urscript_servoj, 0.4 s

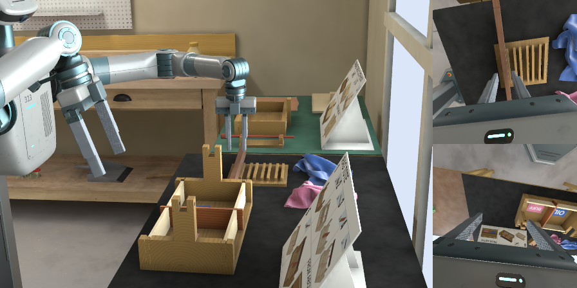R joints 115 75 -78 127 -78 103 -126, 461 -400 1146, 31 0 -95, 0 100 0, 128. L joints 87 50 -84 93 88 -93 -47, 642 347 925, 0 0 -100, 100 1 0, 38. Torso joints 668. Base. Camera 865 -1543 1559, -14 94 -31, 99 14 -3
servoj([1.9994, 1.3112, -1.3700, 2.2251, -1.3545, 1.7973, -2.1996]) # right
rq_move(0) # right
servoj([1.5100, 0.8790, -1.4695, 1.6181, 1.5353, -1.6265, -0.8236]) # left
rq_move(179) # left
set_torso([0.668])
set_base([0.000, 0.000, 0.0000])

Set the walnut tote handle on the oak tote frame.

servoj([1.4916, 0.8850, -1.4724, 1.6187, 1.5213, -1.6081, -0.8434]) # left
set_base([0.000, 0.000, 0.0003])
